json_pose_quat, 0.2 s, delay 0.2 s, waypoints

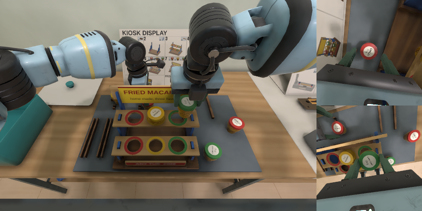R 444 -86 216, 17 0 -99, 2 -100 0, 55. L 586 49 96, 0 -17 -99, -100 0 0, 74. Base. Head 0 50. Camera 176 0 521, 64 0 -77, 0 -100 0
{"right": {"position": [0.444, -0.086, 0.216], "rotation": [0.002, 0.996, 0.008, 0.085], "gripper": 0.055}, "left": {"position": [0.586, 0.049, 0.096], "rotation": [0.060, 0.704, -0.705, 0.062], "gripper": 0.074}, "base": [0.000, 0.000, 0.000], "head": [0.000, 0.873]}

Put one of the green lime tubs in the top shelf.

{"right": {"position": [0.450, -0.066, 0.196], "rotation": [-0.001, 0.996, -0.003, 0.087], "gripper": 0.046}, "left": {"position": [0.586, 0.049, 0.097], "rotation": [0.058, 0.704, -0.705, 0.064]}, "base": [0.000, 0.001, 0.000], "head": [0.001, 0.873]}
